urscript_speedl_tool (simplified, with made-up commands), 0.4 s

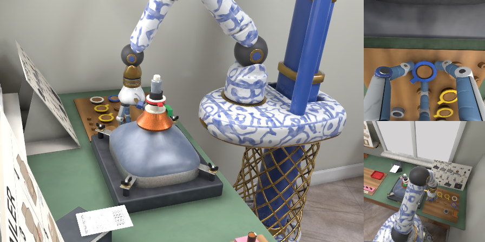R -123 692 1296, 1 100 0, -99 1 12, 49, tips 0 -32 147, 28 17 147, -28 16 147. Base. Camera 711, 4 46 89, 100 -8 0

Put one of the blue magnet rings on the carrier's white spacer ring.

speedl(in_tool([0.014, -0.006, -0.109, 0.00, 0.00, -0.17]), a=5)
rq_move(196)
set_thumb([0.000, 0.000, 0.000])
set_index([0.000, 0.000, 0.002])
set_middle([0.000, 0.000, 0.000])
set_base([0.000, 0.000, 0.000])
